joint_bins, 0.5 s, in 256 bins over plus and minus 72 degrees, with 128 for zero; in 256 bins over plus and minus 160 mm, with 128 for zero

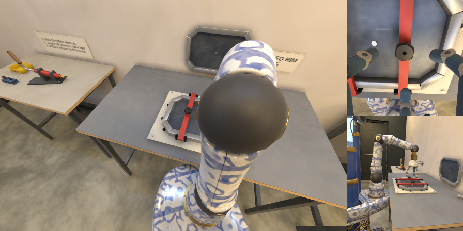R joints -78 10 -116 112 9 72 107, 349 -172 123, 1 0 -100, -84 -54 -1, 83, tips 0 -51 148, 42 24 147, -42 25 146. Torso joints 392. Base. Camera 15 133 561, 62 -15 -77, -24 -97 0

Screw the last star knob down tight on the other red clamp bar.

122 143 107 116 137 152 115 144 128 129 127 128 128 128 128 127 128 129 128 128 128
